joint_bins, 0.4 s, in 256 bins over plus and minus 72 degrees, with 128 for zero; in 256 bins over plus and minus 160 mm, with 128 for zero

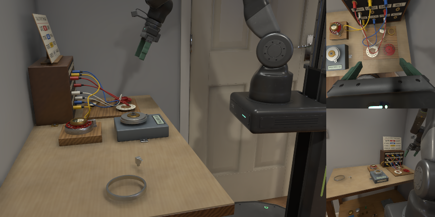R joints 25 29 90 21 42 -47, 533 -225 225, 42 7 -91, 16 -99 0, 110. Torso joints 484. Base. Camera 529 975 363, -7 -95 -30, -100 8 -1

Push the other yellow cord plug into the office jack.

128 128 128 128 128 128 254 128 128 128 128
